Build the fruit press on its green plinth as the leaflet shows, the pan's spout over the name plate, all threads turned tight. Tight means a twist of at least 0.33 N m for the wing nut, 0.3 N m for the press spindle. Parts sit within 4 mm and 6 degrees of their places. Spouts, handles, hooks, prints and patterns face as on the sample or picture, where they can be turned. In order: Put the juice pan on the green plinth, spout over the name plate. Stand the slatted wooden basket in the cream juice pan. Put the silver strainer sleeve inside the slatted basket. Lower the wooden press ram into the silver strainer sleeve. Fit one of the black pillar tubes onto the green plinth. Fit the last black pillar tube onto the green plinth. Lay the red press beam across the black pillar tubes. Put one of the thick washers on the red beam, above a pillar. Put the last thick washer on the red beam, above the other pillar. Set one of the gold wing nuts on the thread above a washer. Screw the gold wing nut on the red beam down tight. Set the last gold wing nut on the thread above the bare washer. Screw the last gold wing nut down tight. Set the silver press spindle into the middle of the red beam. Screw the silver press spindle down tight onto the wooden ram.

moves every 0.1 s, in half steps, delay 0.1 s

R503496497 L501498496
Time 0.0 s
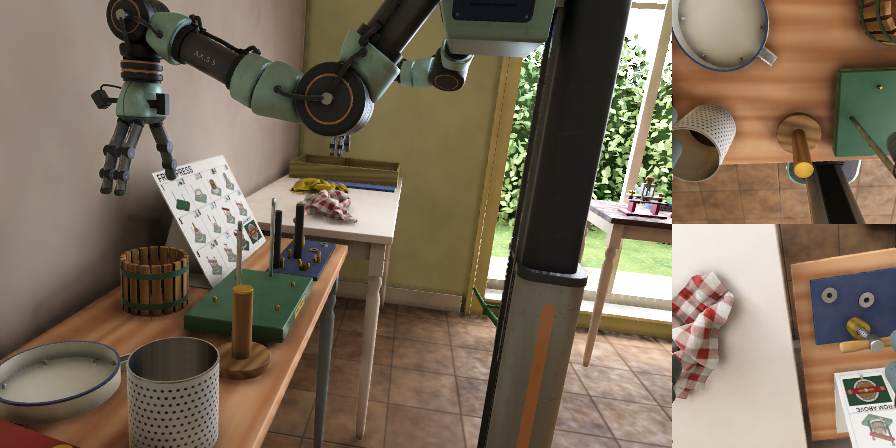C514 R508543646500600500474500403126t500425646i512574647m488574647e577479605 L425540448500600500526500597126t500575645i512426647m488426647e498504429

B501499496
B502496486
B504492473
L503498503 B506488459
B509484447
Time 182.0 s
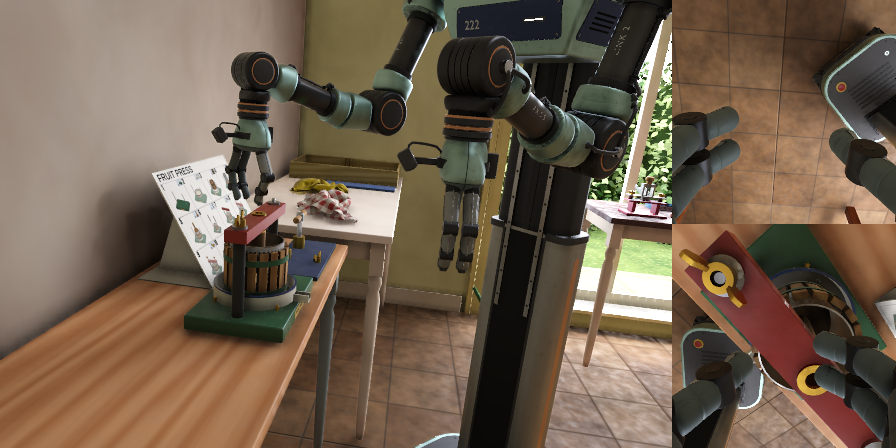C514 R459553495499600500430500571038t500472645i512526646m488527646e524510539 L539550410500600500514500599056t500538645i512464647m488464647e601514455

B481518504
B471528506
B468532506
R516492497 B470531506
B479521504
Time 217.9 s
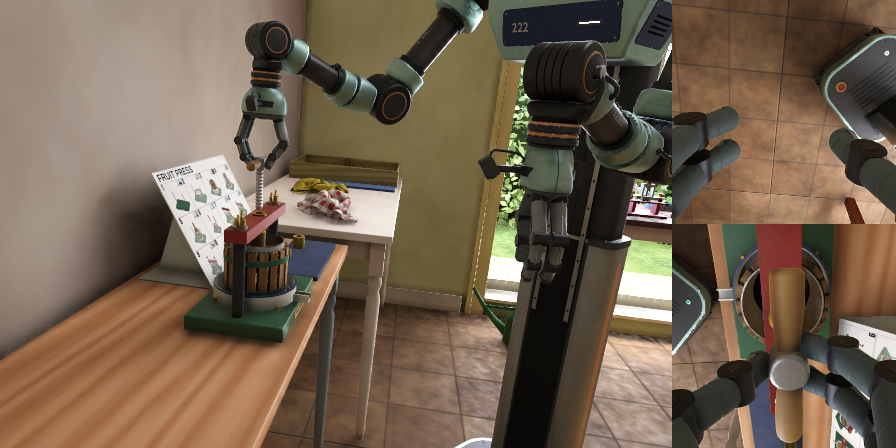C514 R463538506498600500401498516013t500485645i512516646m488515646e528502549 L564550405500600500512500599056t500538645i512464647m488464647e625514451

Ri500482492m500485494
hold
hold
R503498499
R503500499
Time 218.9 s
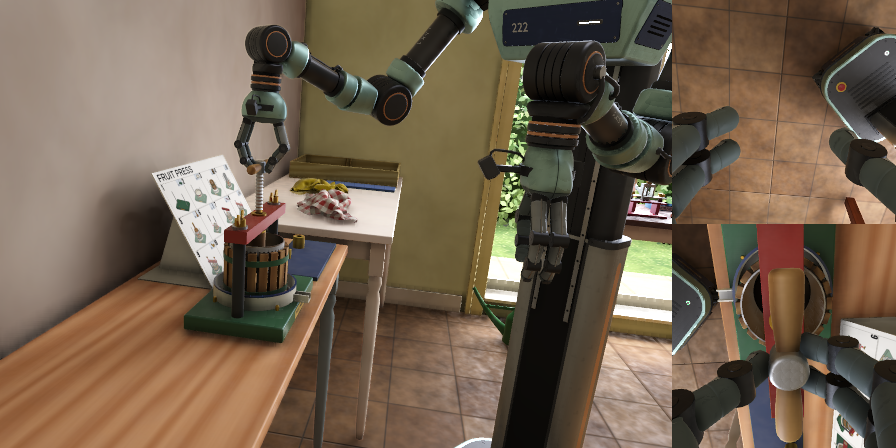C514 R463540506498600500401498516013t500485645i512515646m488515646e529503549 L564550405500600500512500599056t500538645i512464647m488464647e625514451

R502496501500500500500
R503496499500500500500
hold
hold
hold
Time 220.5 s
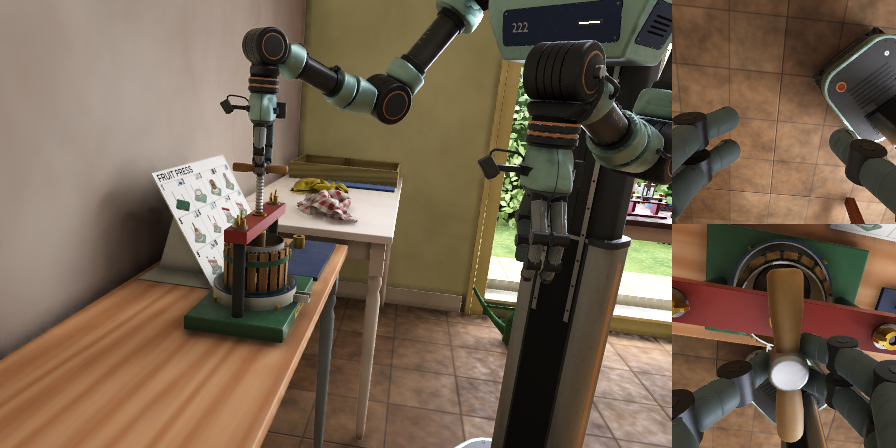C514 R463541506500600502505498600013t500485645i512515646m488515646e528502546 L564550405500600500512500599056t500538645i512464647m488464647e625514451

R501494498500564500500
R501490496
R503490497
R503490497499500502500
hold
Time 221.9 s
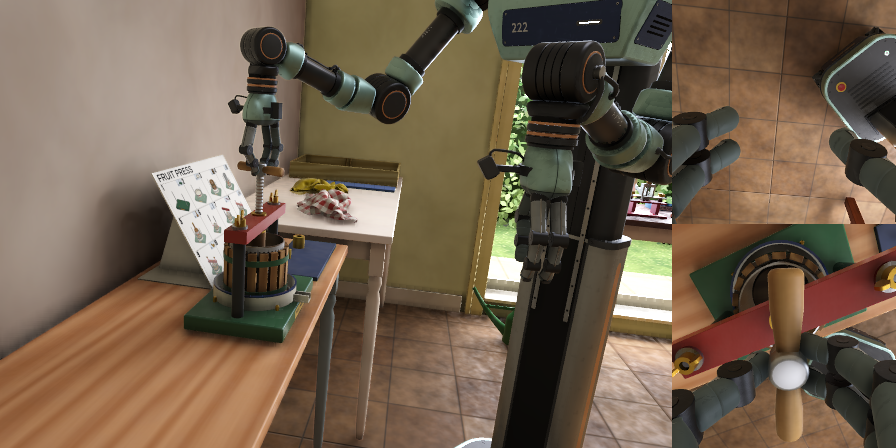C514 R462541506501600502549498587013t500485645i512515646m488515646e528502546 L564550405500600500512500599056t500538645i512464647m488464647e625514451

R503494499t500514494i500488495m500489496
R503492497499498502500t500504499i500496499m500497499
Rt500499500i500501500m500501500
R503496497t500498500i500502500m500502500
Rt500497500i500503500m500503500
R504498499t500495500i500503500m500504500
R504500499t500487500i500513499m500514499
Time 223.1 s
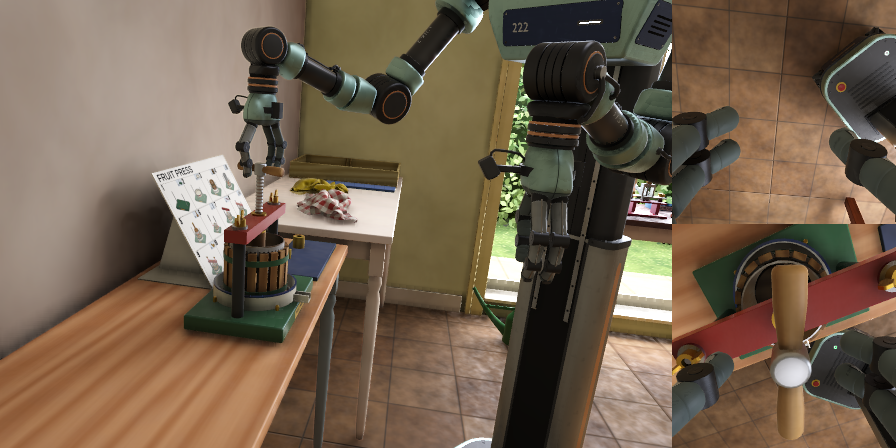C514 R462541506500600501549499587074t500455646i512547646m488544647e528502547 L564550405500600500512500599056t500538645i512464647m488464647e625514451

R504498508499500502500
R503498510
R502496513t500499500
R499496516
R496498518
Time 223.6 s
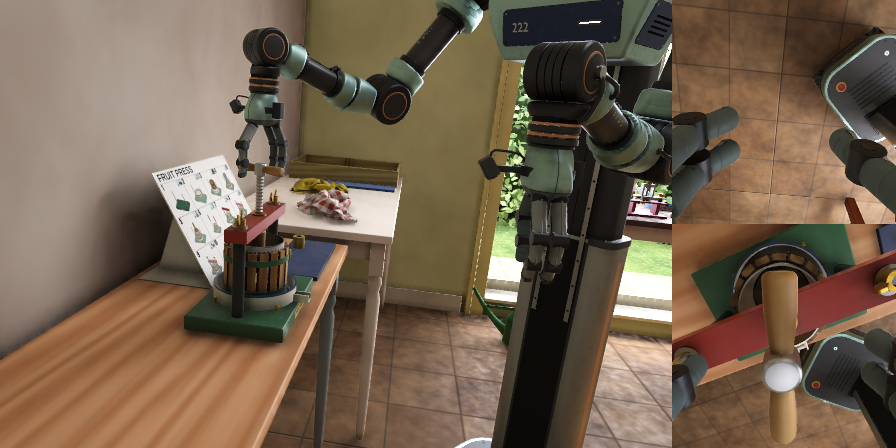C514 R463541508499600501549500587099t500442646i512558647m488558647e528502549 L564550405500600500512500599056t500538645i512464647m488464647e625514451

R495498520
R496498524
R496498530
R499498552498492499500
R507498572498482499500
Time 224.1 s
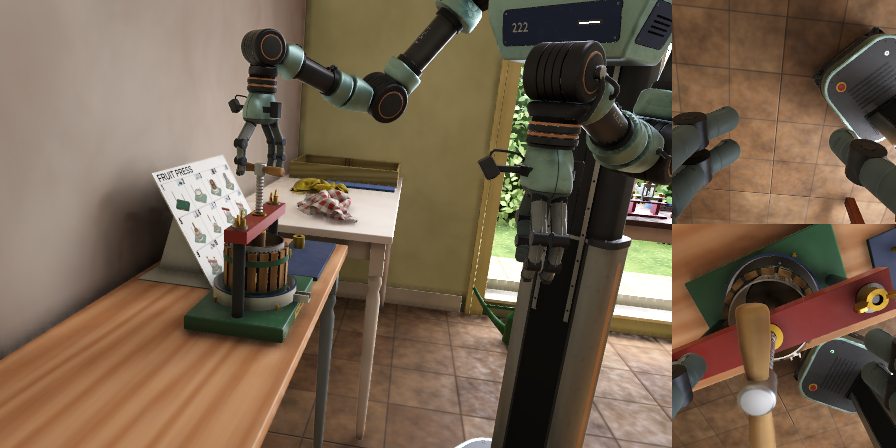C514 R461541514500600501549500587100t500441646i512558647m488558647e527501555 L564550405500600500512500599056t500538645i512464647m488464647e625514451

R526500572500478500500
R547502554500478500500
R560500521500478500500
R560500487500478500500t500503500
R539500454500478500500
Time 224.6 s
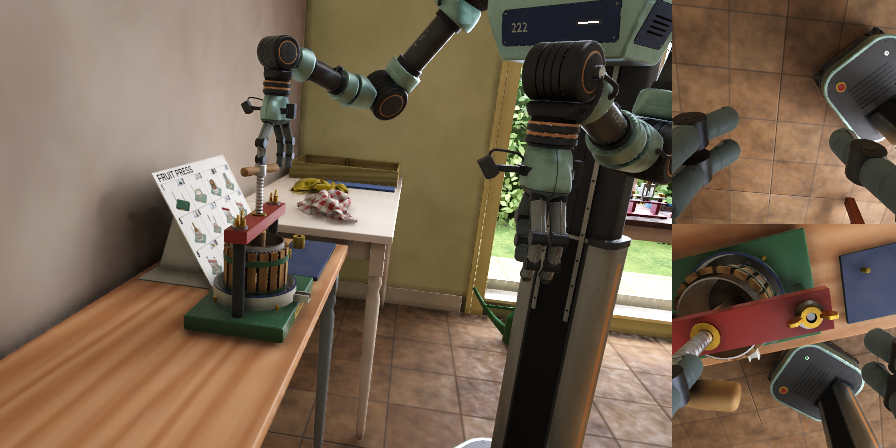C514 R468542528499600500532500595101t500439645i512558647m488558647e531500574 L564550405500600500512500599056t500538645i512464647m488464647e625514451

R513500437500476500500
R481500432500476500500
R454500444500478500500
R432500470500478500500t500498500
R422500500500478500500t500497500
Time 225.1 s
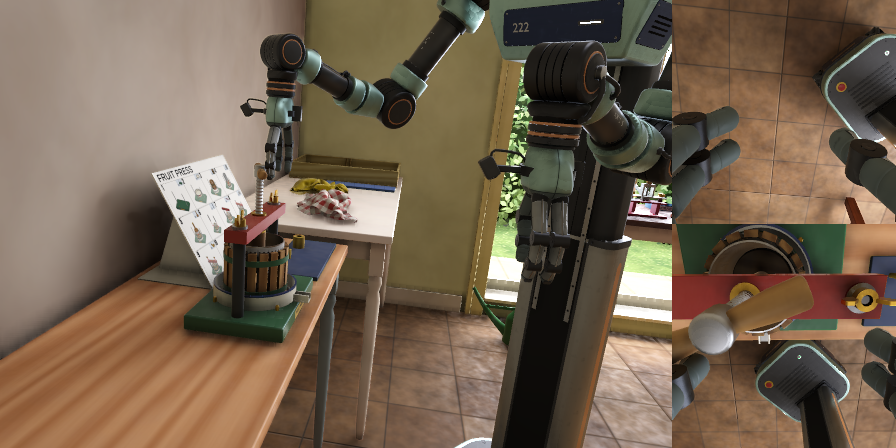C514 R468542514500600500511500599098t500443645i512558647m488558647e532504558 L564550405500600500512500599056t500538645i512464647m488464647e625514451

R433498534501478503500
R451498557501478503500t500498500
R482500566499478502500
R511500565500478500500
R539500545500478500500
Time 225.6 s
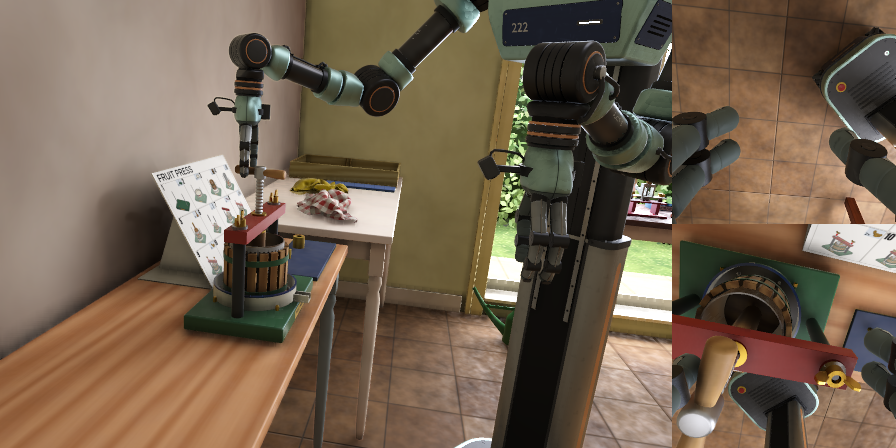C514 R453543522500600500489500599102t500439645i512558647m488558647e523498560 L564550405500600500512500599056t500538645i512464647m488464647e625514451

R556500521500478500500t500503501
R558500486500478500500
R547500457500478500500t500502500
R523500434500478500500
R493500423500478500500
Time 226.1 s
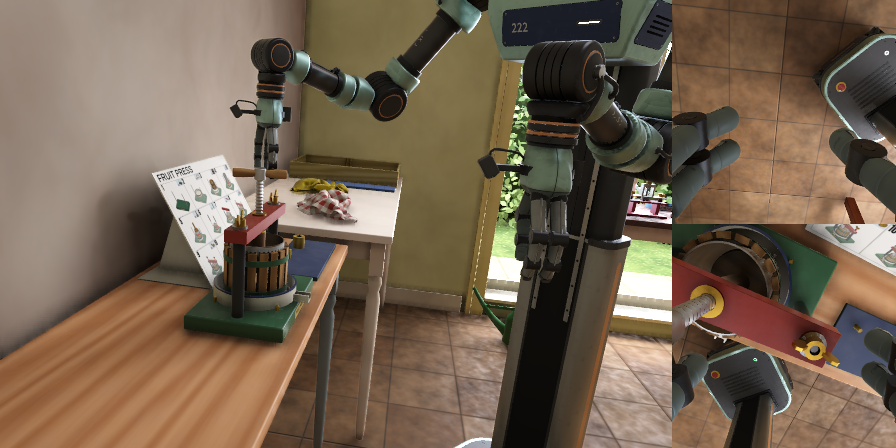C514 R465544525499600500469500595099t500442646i512558647m488558647e530501568 L564549405500600500512500599056t500538645i512464647m488464647e625514451

R460500431500478500500
R438500453500478500500t500498500
R426498487500478500500t500497500
R430498518499478502500
R446498545499478502500t500499500
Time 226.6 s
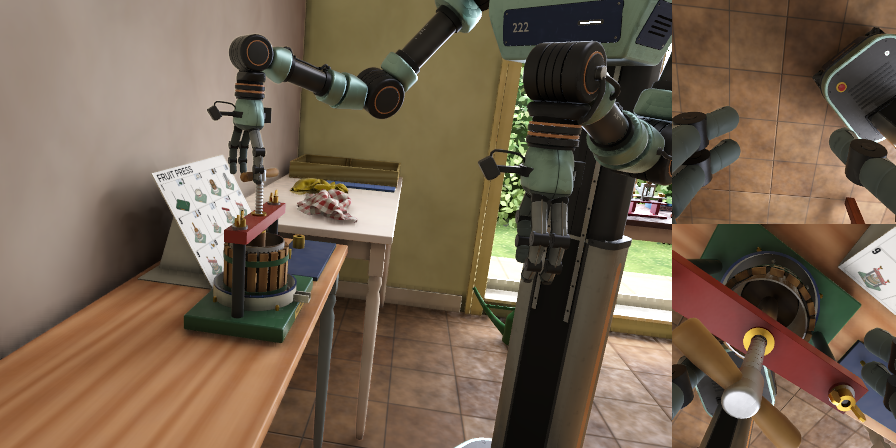C514 R453544511501600500450500587100t500441646i512558647m488558647e522498549 L564550404500600500512500599056t500538645i512464647m488464647e625514451

R475500561499478502500t500500499
R506500561501478503500
R536500548501478503500t500502500
R556500521500478500500t500503500
R562500492501478498500
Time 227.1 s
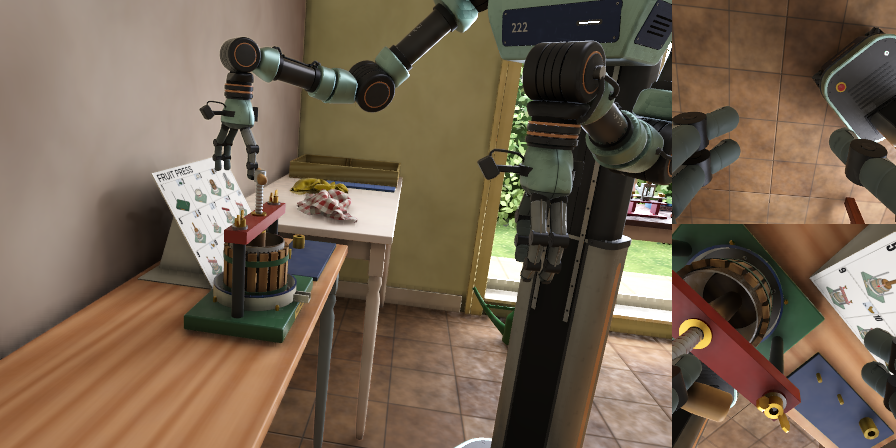C514 R449545524499600500433499574102t500439645i512558647m488558647e521496559 L564550405500600500512500599056t500538645i512464647m488464647e625514451

R553500457500478500500t500501500
R536502432500478500500
R504502421500478500500
R474500423500478500500t500498501
R447498444500478500500
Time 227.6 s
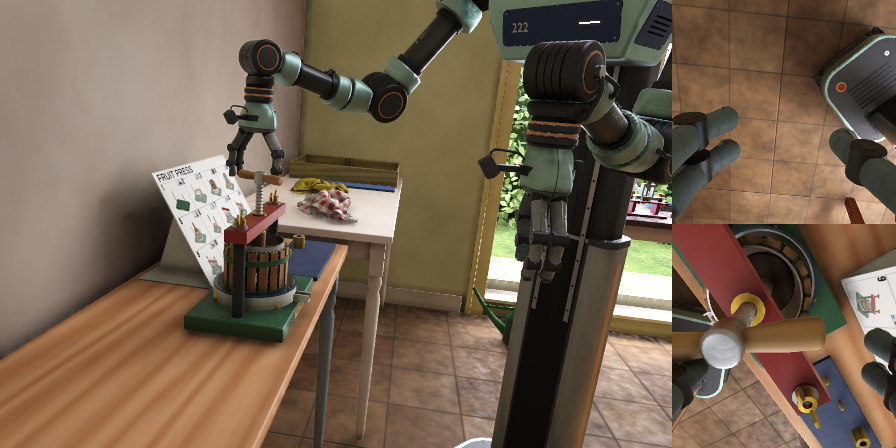C514 R458546513499600500419499559098t500443645i512558647m488558647e526501553 L564550405500600500512500599056t500538645i512464647m488464647e625514451

R431498472500478500500t500498500
R432498506500478500500
R445498530499480502500
R469498529499486502500
R491498514t500502500
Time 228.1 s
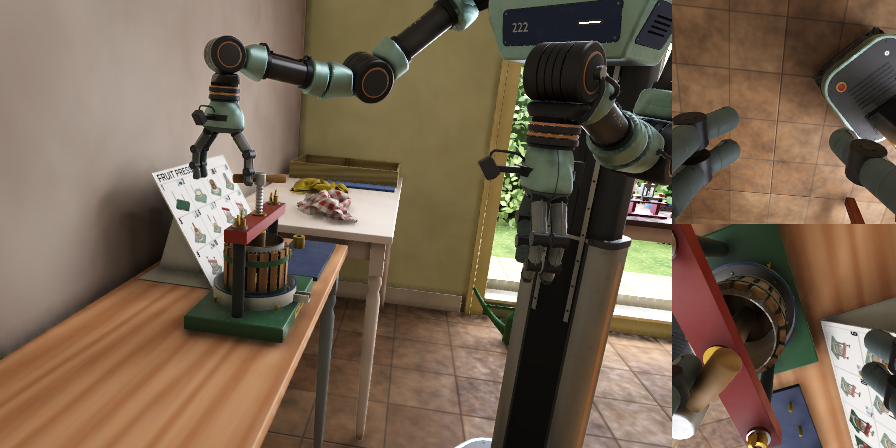C514 R442546508500600500409500541102t500439645i512558647m488558647e515491541 L564550405500600500512500599056t500538645i512464647m488464647e625514451

hold
hold
Rt500502501
hold
R506498515500496500500t500501500
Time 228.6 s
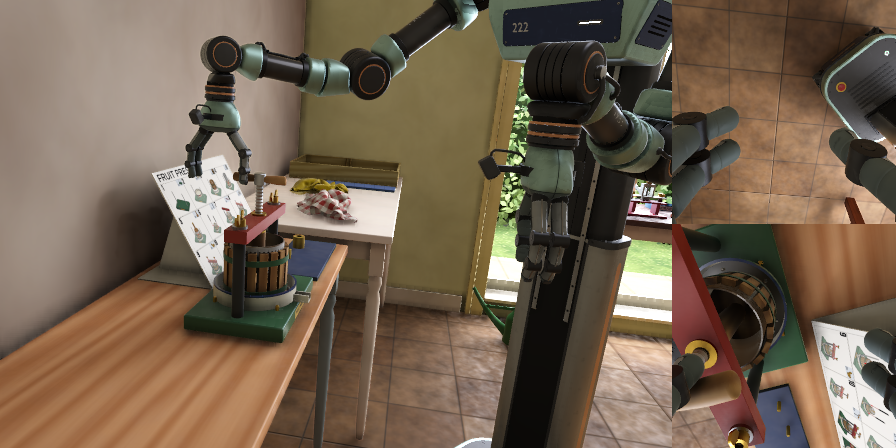C514 R441546509499600500408499539101t500440645i512558647m488558647e514490541 L564550405500600500512500599056t500538645i512464647m488464647e625514451

R510498539500486500500
R524500553500480500500
R546500544500478500500t500499500
R562500515500476500500t500499500
R568502481500476500500
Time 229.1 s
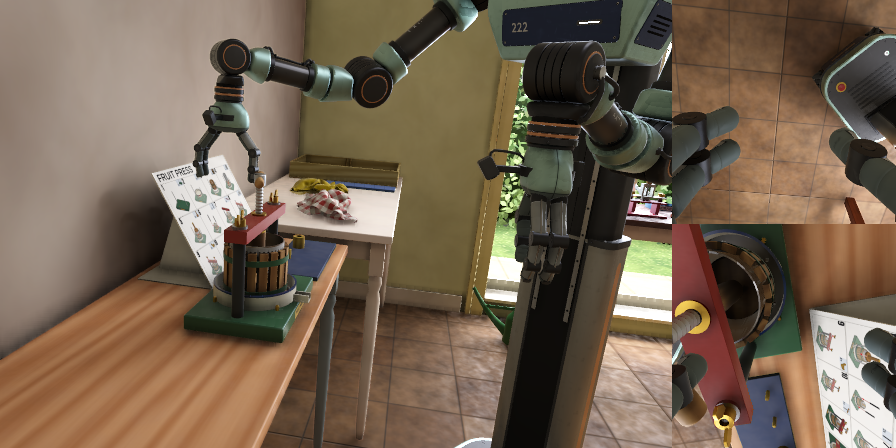C514 R445547517499600500404499527099t500442646i512558647m488558647e518495551 L564550405500600500512500599056t500538645i512464647m488464647e625514451

R556502447500478500500t500498500
R532500424501478498500t500497500
R500498420501478498500
R470500428500478500500
R448500448499478502500
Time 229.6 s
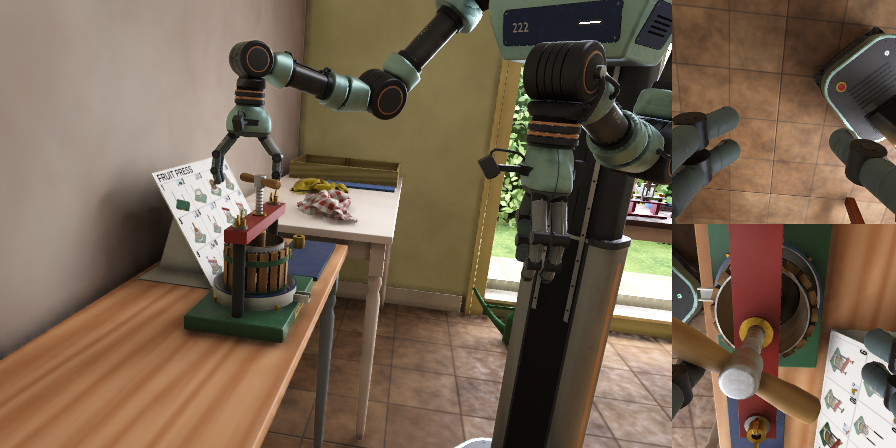C514 R455548504500600500400500506101t500440646i512558647m488558647e524499543 L564550405500600500512500599056t500538645i512464647m488464647e625514451

R437498480500478500500
R441498511500478500500
R457498540499480502500t500502500
R485500556499478502500t500503500
R515500560499478502500t500504500
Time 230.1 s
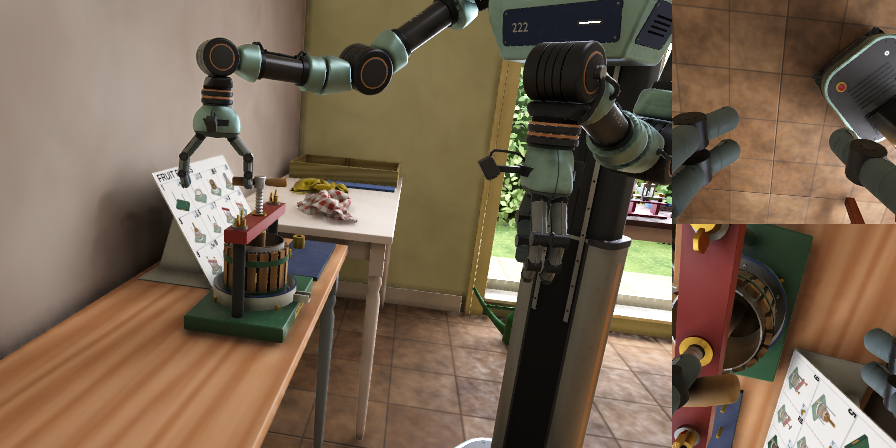C514 R441548501500600500401500485103t500438645i512558647m488558647e514487534 L564550405500600500512500599056t500538645i512464647m488464647e625514451

R546500545500478500500
R569502522500478500500
R573502489500478500500
R568502456500478500500
R547498451500482500500
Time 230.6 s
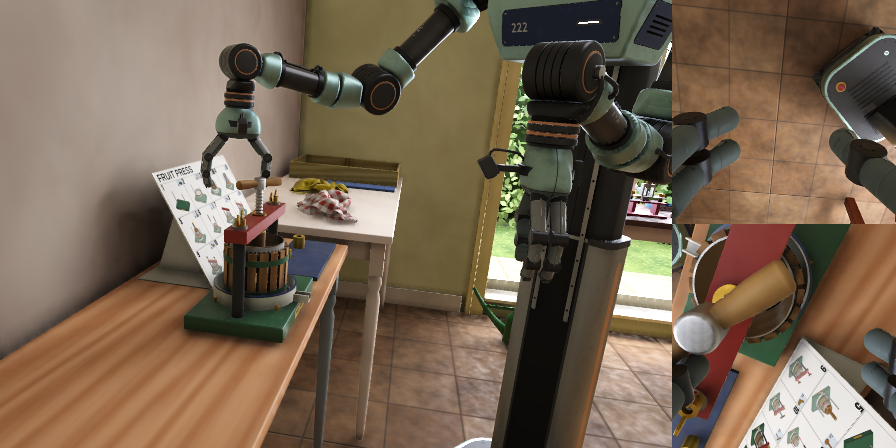C514 R452549509499600500406499465098t500443646i512558647m488558647e523498546 L564550405500600500512500599056t500538645i512464647m488464647e625514451

R525498471t500497500
hold
hold
hold
hold
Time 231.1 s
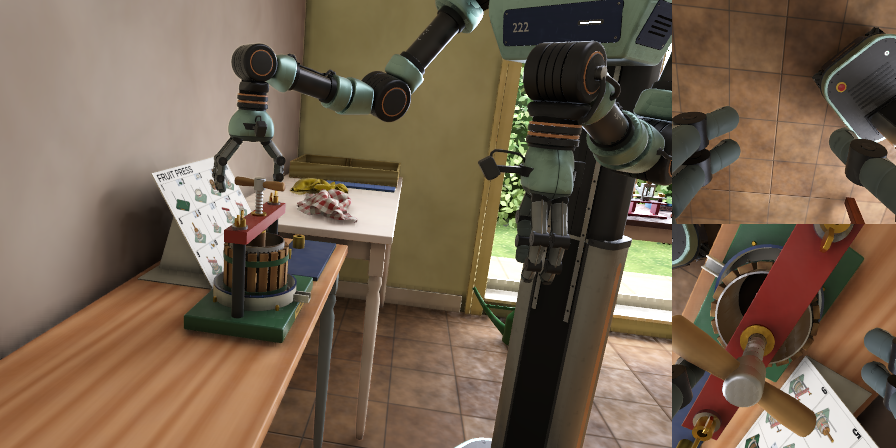C514 R458549502499600500409499458100t500441646i512558647m488558647e527501543 L564550405500600500512500599056t500538645i512464647m488464647e625514451

R505498504500510500500t500505500i500497500m500496500
R509498505500520500500t500513500i500489500m500488500
R510498508500524500500
R510498508500522500500t500499500i500489500m500488500
R510496508500522500500t500493500i500489500m500488500
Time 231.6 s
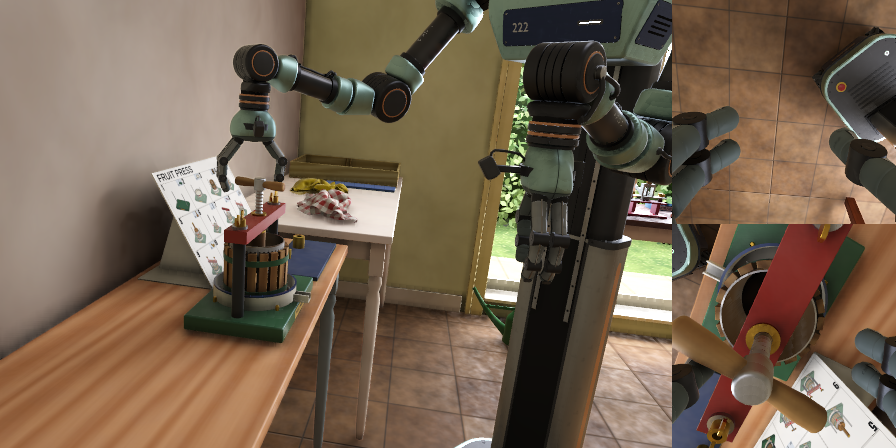C514 R459549503500600500405500469084t500449646i512550647m488549647e527501544 L564550405500600500512500599056t500538645i512464647m488464647e625514451

R511496506500524500500i500489500m500488500
R511498506500524500500i500489500m500489500
R513498505500524500500t500509500i500498500m500497500
R513498505500530500500t500524499i500490498m500490498
R511498504500536500500t500512500i500497500m500498500
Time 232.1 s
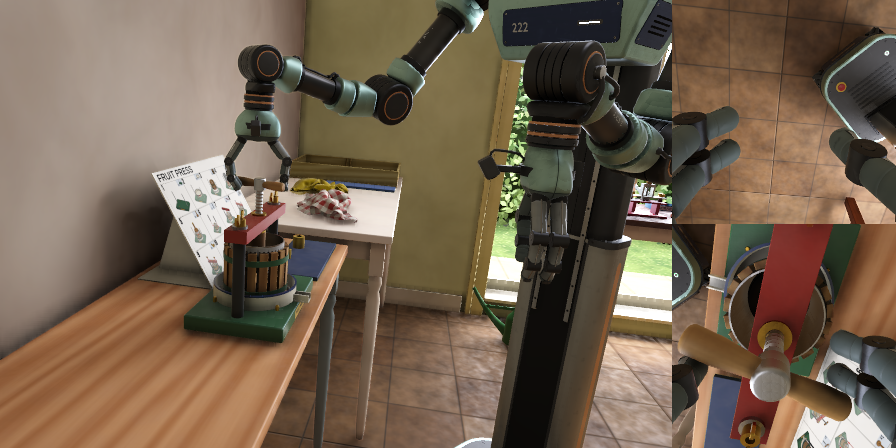C514 R461549505500600500401500490075t500444646i512536647m488535647e529503546 L564550405500600500512500599056t500538645i512464647m488464647e625514451

R508498503500538500500t500512500i500497500m500499500
R504498501500540500500t500510499i500491499m500491499
R502498501500540500500t500524494i500481495m500480495
R499498502500540500500t500533489i500474492m500472492
R499498502500538500500t500520494i500482495m500478494
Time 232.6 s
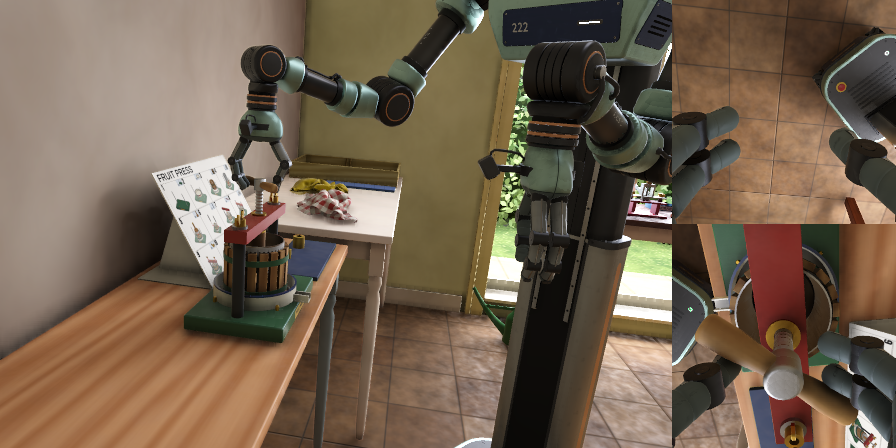C514 R462549505500600500403500525042t500468645i512525645m488529646e529503547 L564550405500600500512500599056t500538645i512464647m488464647e625514451

R499496502501540503500t500510498i500488498m500484497
R499496502501540503500t500501502i500498503m500490500
R499498502500540500500t500498502i500503504m500493500
R500498500498540499500t500497502i500505504m500495500
R502500501500540500500t500497501i500506502m500496499
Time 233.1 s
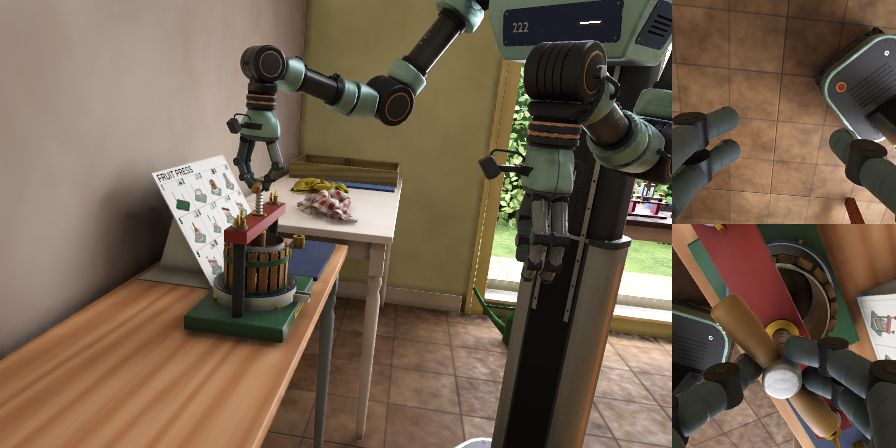C514 R461549506499600501418499558019t500478643i512509643m488518646e529503547 L564550405500600500512500599056t500538645i512464647m488464647e625514451

R502502501500540500500t500496501m500497500
R503502499500538500500t500496501i500504501m500498500
R503500499500530500500t500497501i500503501
R504500499500520500500t500498501m500498500
R504502499500516500500i500502501
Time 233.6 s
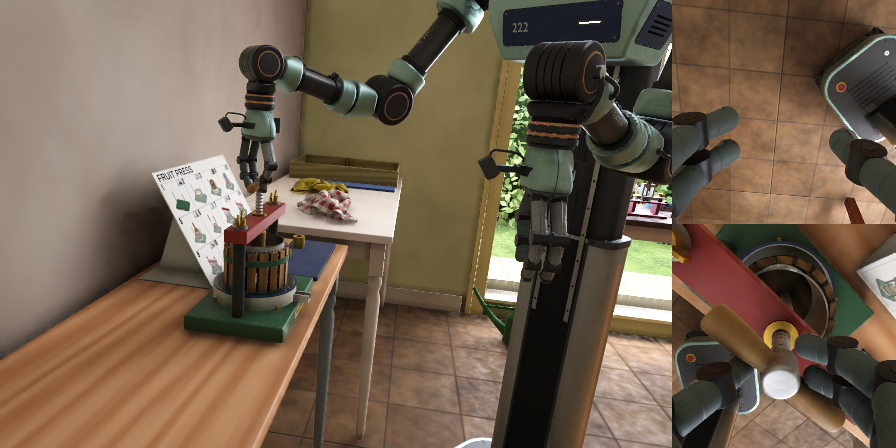C514 R461549506499600501441499581028t500472645i512515646m488520647e529503547 L564550405500600500512500599056t500538645i512464647m488464647e625514451

R503498499500496500500t500498500
R503498499
hold
hold
hold
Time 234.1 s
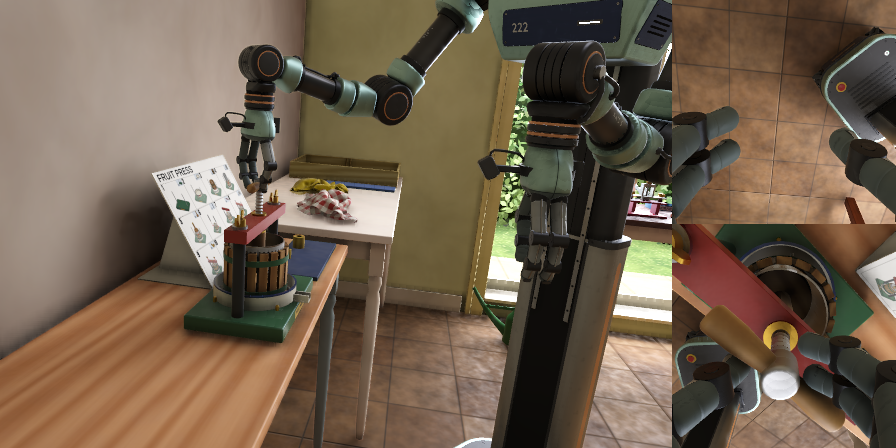C514 R461549506500600501440499580031t500470645i512517646m488520647e529503547 L564550405500600500512500599056t500538645i512464647m488464647e625514451

R504498501500508500500
R504498501500514500500i500501500m500498499
R504498501500516500500
R504498501500516500500
R502498501500498500500
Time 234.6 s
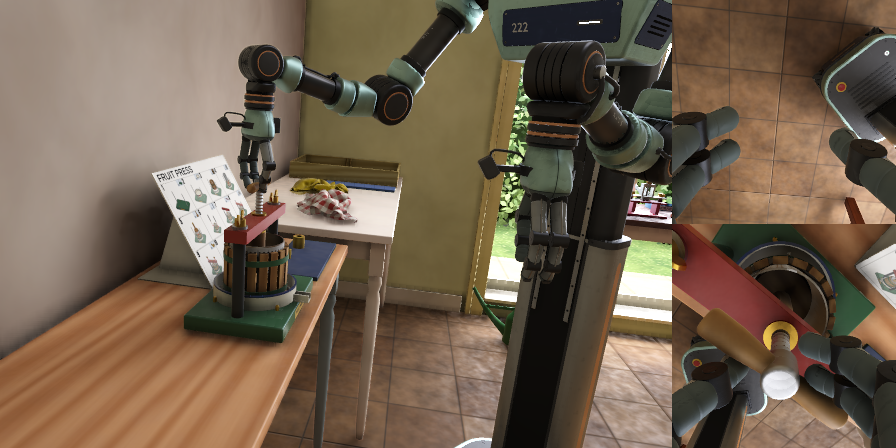C514 R461549506500600501446499584033t500469645i512517646m488521647e529503547 L564550405500600500512500599056t500538645i512464647m488464647e625514451

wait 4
Rm500498500
Rt500501500m500499500
Rt500499500i500501500m500501500
Rt500497500i500503500m500503500
Rt500496500i500504500m500504500
Rt500493500i500508500m500508500
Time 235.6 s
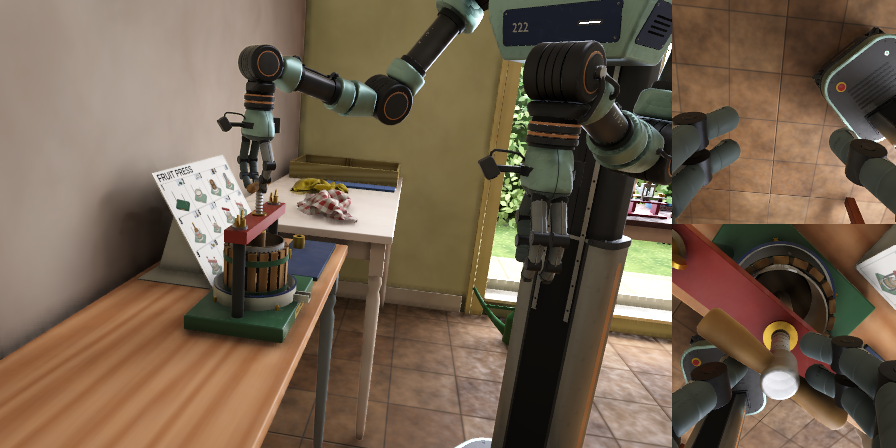C514 R461549506500600501444499583035t500468645i512519647m488521647e528503547 L564550405500600500512500599056t500538645i512464647m488464647e625514451

R504496499t500484500i500520500m500521499
Rt500476499i500526500m500527499
Rt500485500m500520500
R502498501t500496500m500510500
Rt500504500m500502500
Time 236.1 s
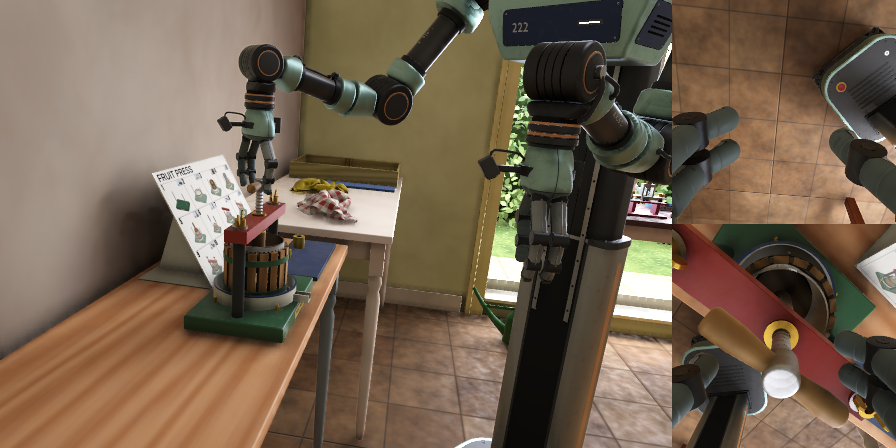C514 R461549506500600501445499584081t500447645i512543647m488546647e529503547 L564550405500600500512500599056t500538645i512464647m488464647e625514451

hold
hold
Ri500501500
R502492501
R504480501
R508466501
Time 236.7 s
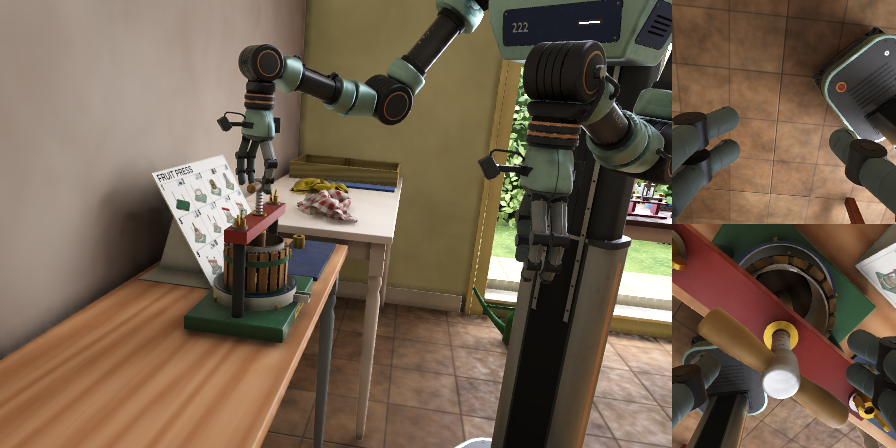C514 R461548506500600501445499584080t500450645i512547647m488548647e528503547 L564550405500600500512500599056t500538645i512464647m488464647e625514451

R520458498499500502500
R534458495496498505500
R551466492493498508500
R567470491492500512500
R584470489488500515500
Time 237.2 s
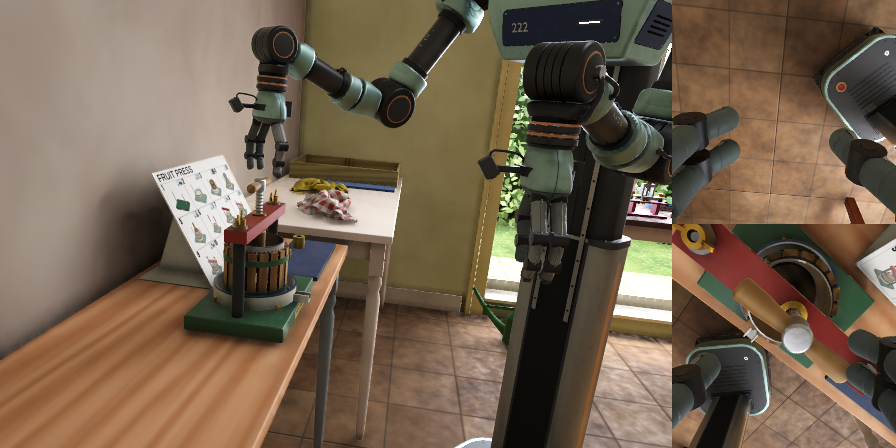C514 R467539505496600498445499583080t500451645i512548647m488548647e532505550 L564550405500600500512500599056t500538645i512464647m488464647e625514451

R593468488485500518500
R589470488486500516500
R575474490489500513500
R556482492493500508500
R538488494496500505500
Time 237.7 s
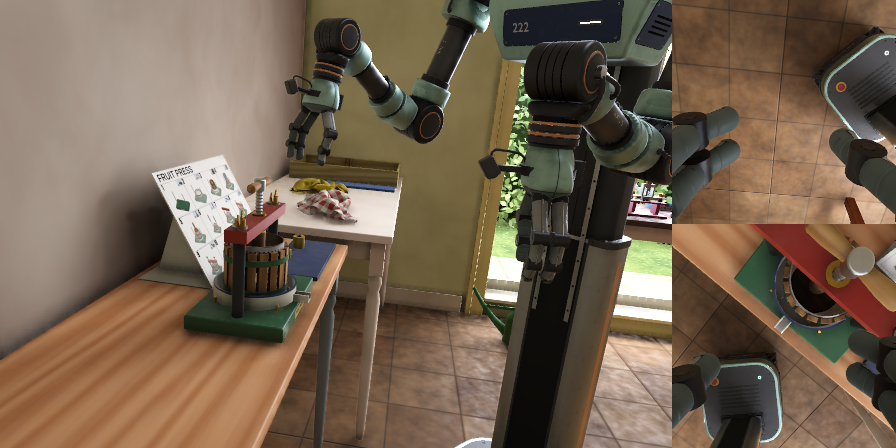C514 R488532502481597487445500583080t500451645i512548647m488548647e551513556 L564550405500600500512500599056t500538645i512464647m488464647e625514451

R518494498
hold
hold
hold
R502496501
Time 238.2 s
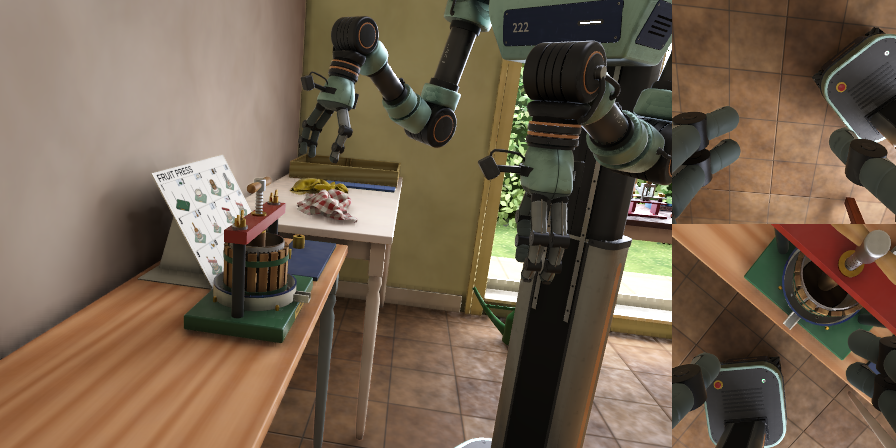C514 R493530501479597486445500583080t500451645i512548647m488548647e557515555 L564550405500600500512500599056t500538645i512464647m488464647e625514451

hold
hold
hold
hold
hold
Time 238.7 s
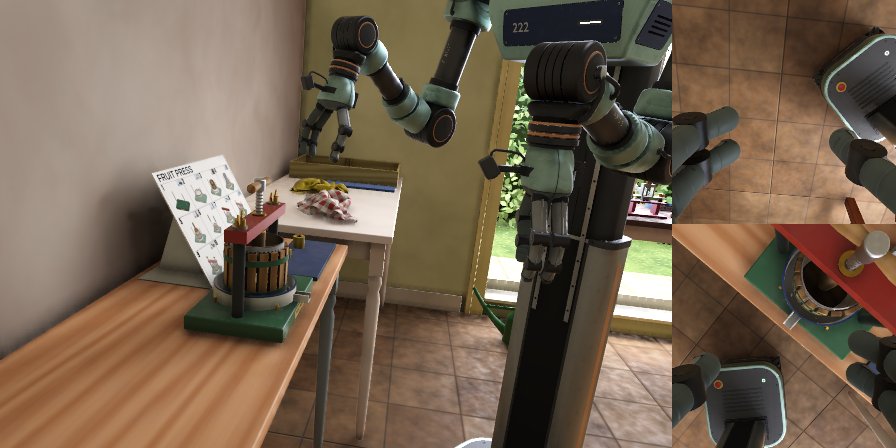C514 R493530501479597486445500583080t500451645i512548647m488548647e557515554 L564550405500600500512500599056t500538645i512464647m488464647e625514451

hold
hold
hold
hold
hold
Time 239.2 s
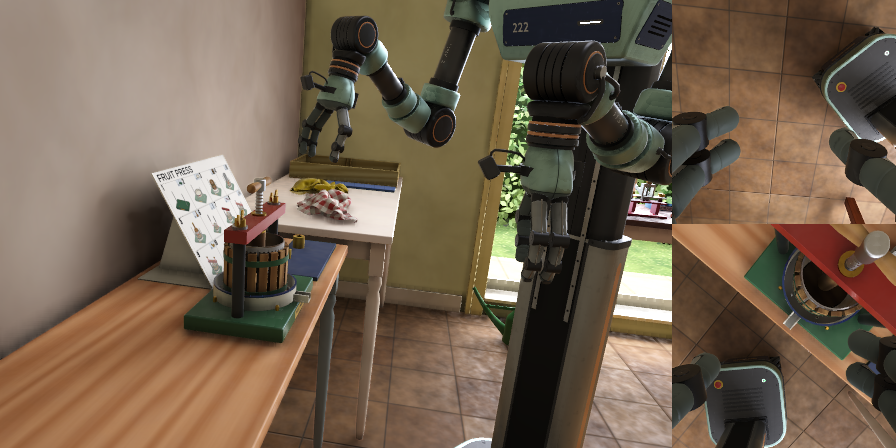C514 R493530501479597486445500583080t500451645i512548647m488548647e557515554 L564550405500600500512500599056t500538645i512464647m488464647e625514451

done
